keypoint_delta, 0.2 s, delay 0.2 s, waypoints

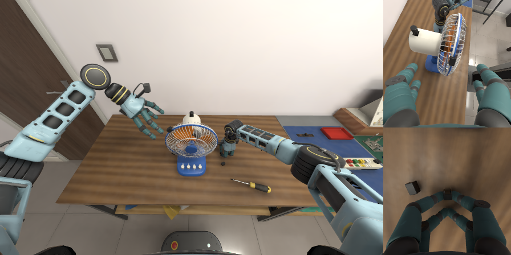R 200 664 409, 0 100 0, -17 0 99, 7, tips 19 -11 129, 19 13 130, -19 5 130, -19 -4 130. L -130 342 342, 62 79 -2, 15 -14 -98, 108, tips 19 62 131, 19 -62 131, -19 -62 131, -19 62 131. Base. Head 0 47. Camera 682, 0 73 68, 100 0 0

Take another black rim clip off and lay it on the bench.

R500500500498500506500500493t500533476i500452455m500456453r500544451 L497500489479519495519483509i500500500m500500500r500500500 B499499500
